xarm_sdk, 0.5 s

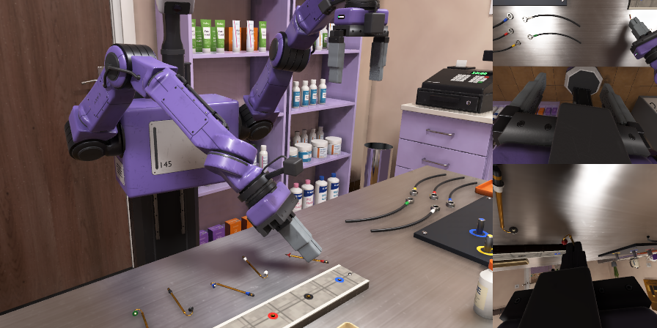R 680 20 29, 54 46 -70, -65 76 0, 1. L 550 208 304, 0 0 -100, 0 -100 0, 94. Camera 1178 -373 381, -84 45 -30, 47 88 1
right.set_servo_cartesian([680.3, 19.6, 28.7, 179.9, 45.2, -139.6])
right.set_gripper_position(11)
left.set_servo_cartesian([550.2, 207.6, 303.5, -180.0, -0.1, 0.0])
left.set_gripper_position(850)

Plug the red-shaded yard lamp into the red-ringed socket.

right.set_servo_cartesian([679.9, 20.0, 49.6, 179.8, 45.2, -139.6])
right.set_gripper_position(0)
left.set_servo_cartesian([549.7, 207.6, 303.9, -180.0, -0.2, 0.0])
